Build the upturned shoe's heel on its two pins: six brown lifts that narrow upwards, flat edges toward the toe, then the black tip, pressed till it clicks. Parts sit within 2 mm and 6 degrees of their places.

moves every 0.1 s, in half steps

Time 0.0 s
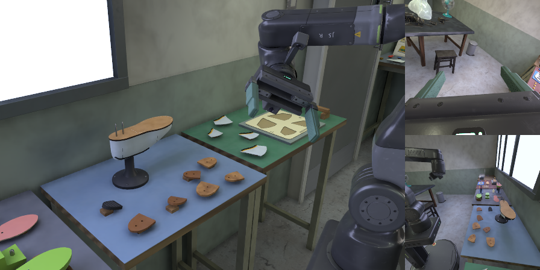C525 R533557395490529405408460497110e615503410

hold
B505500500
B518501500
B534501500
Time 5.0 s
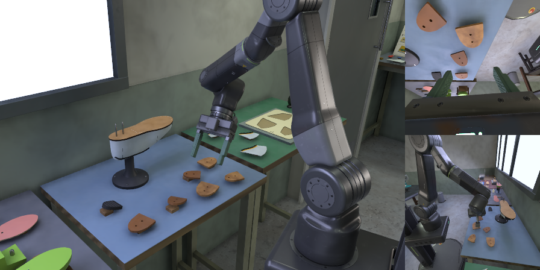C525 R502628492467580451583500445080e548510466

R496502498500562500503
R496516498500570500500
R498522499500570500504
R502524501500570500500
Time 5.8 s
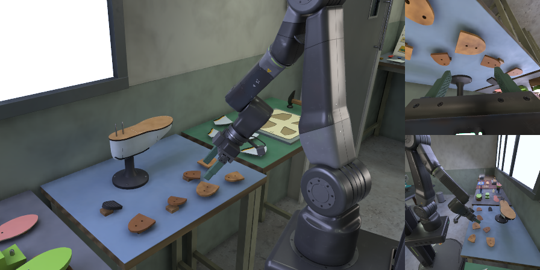C525 R503637491440580504493500400084e557505454

R512514493500566500500
R512510493501554498500
R510504494501538498500
R504500495500518500500
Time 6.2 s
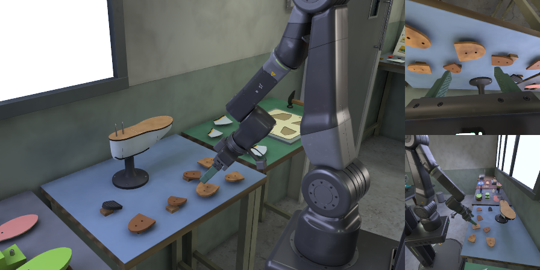C525 R505638490446580525458500409084e558504448

hold
R500500500500500500500
R500500500
R500502500
R496514500
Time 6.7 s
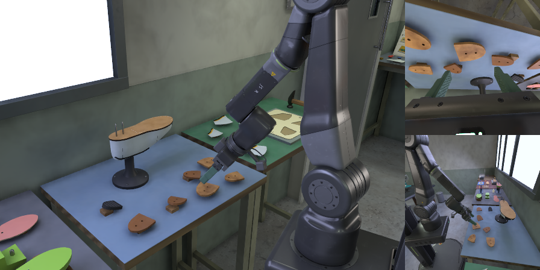C525 R505639490446580525458500409084e558504448

R492528503
R486544506
R485550508
R489544508
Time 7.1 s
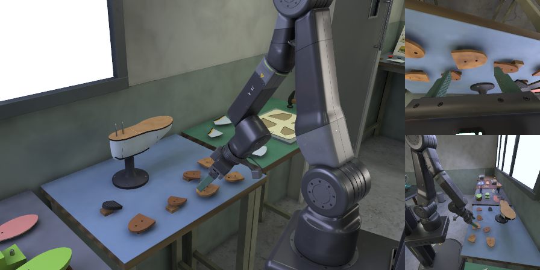C525 R503646491446581525458500409084e550508461

R494532504
R498518499
R501508498502500501500
R501502498
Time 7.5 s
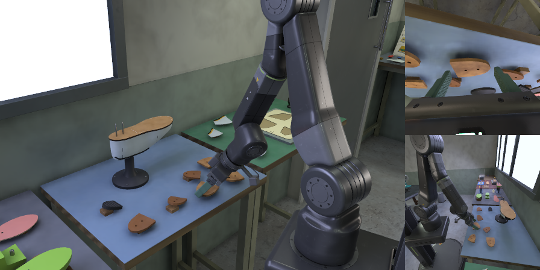C525 R501652492446580526458501409084e547512469

hold
hold
R501500498500500500481
hold
hold
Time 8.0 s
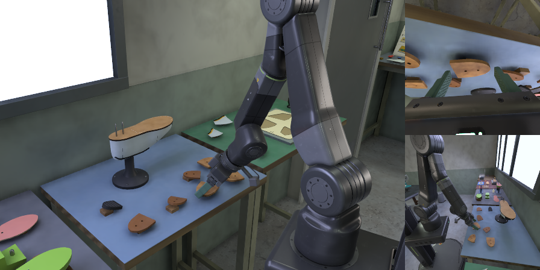C525 R501652492446580526458501409084e547512469

hold
hold
hold
hold
hold
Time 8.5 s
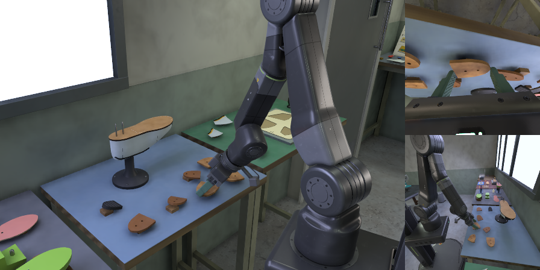C525 R501652492446580526458501409068e547512469

R494480499498502499500
R487460498496502498500
R490464497496502494500
R490476502499504493500
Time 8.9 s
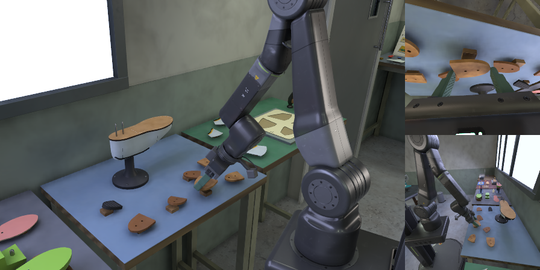C525 R500646491448582524457499410068e548508458

R491480505499504493500
R491480505499504493500
R488480506498504495500
R488482503498504495500
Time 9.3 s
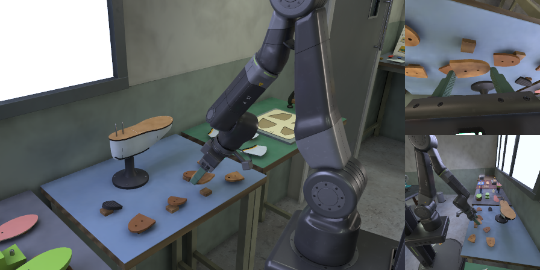C525 R497642493453585524455500411068e547506450

R488482503496502494500
R488480501496502494500
R483474503494504488500
R469458505490508480500
